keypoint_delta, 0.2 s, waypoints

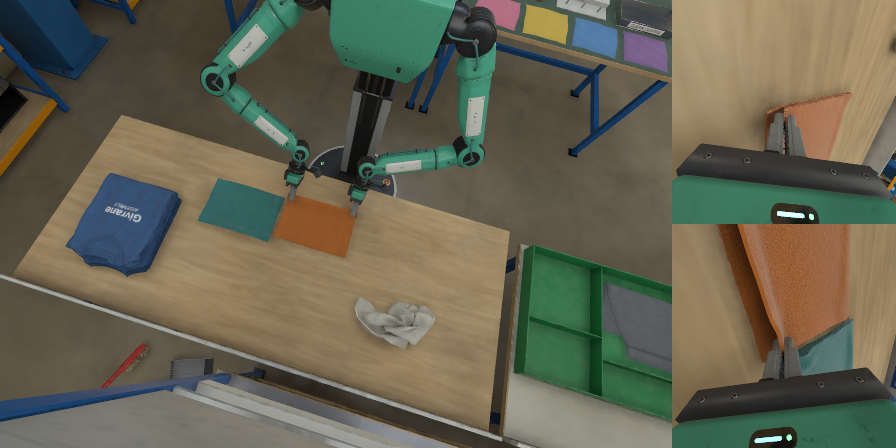R -84 1295 635, -16 81 -56, -22 -58 -78, 3. L 172 1297 575, -15 82 -55, -32 -57 -75, 4. Base. Camera 2123, 7 93 37, 100 -8 0

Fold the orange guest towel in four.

R501502501498496496500501503 L501502502498496495501501502 B500500500
